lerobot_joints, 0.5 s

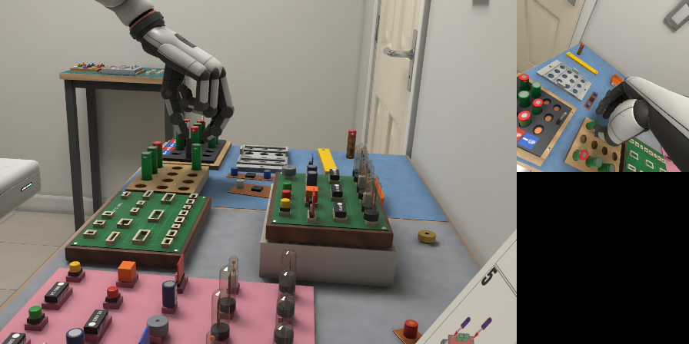R joints -3 -8 125 -11 29 -2, 569 40 98, 1 0 -100, 100 0 1, 24, tips 21 44 176, 33 89 178, 8 89 177, -14 57 94, -31 55 85. Torso joints 366. Base. Camera 769 -942 338, -8 95 -31, 100 9 4
{"j1.pos": -2.8, "j2.pos": -7.6, "j3.pos": 124.9, "j4.pos": -11.3, "j5.pos": 29.4, "j6.pos": -2.0, "grip.pos": 17, "thumb_x.pos": 21.5, "thumb_y.pos": 43.7, "thumb_z.pos": 176.3, "index_x.pos": 33.3, "index_y.pos": 88.7, "index_z.pos": 177.7, "middle_x.pos": 8.4, "middle_y.pos": 88.7, "middle_z.pos": 177.2, "ring_x.pos": -13.8, "ring_y.pos": 57.4, "ring_z.pos": 93.5, "little_x.pos": -30.6, "little_y.pos": 55.5, "little_z.pos": 84.8, "t1.pos": 365.7, "forward.pos": 0.0, "left.pos": 0.0, "turn_left.pos": 0.0}

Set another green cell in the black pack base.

{"j1.pos": -2.9, "j2.pos": -7.3, "j3.pos": 125.6, "j4.pos": -11.5, "j5.pos": 28.3, "j6.pos": -1.2, "grip.pos": 18, "thumb_x.pos": 21.6, "thumb_y.pos": 43.5, "thumb_z.pos": 176.3, "index_x.pos": 33.3, "index_y.pos": 88.7, "index_z.pos": 177.7, "middle_x.pos": 8.4, "middle_y.pos": 88.8, "middle_z.pos": 177.2, "ring_x.pos": -13.8, "ring_y.pos": 57.4, "ring_z.pos": 93.7, "little_x.pos": -29.9, "little_y.pos": 55.5, "little_z.pos": 84.1, "t1.pos": 365.6, "forward.pos": 0.2, "left.pos": -0.3, "turn_left.pos": 0.0}
